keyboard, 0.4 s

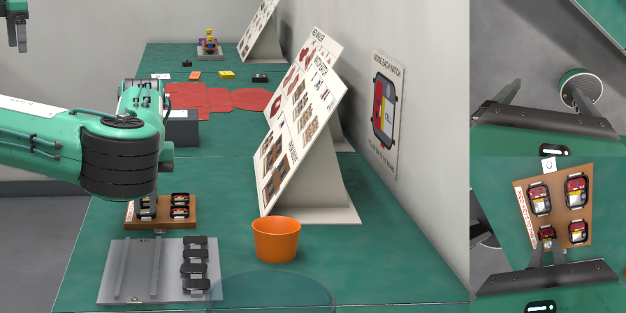R -168 499 1297, 0 100 0, 100 0 5, 18. L -577 296 1952, 0 100 0, 47 0 -88, 110. Base. Camera 537, 0 30 96, 100 0 0

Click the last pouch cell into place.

R> z15
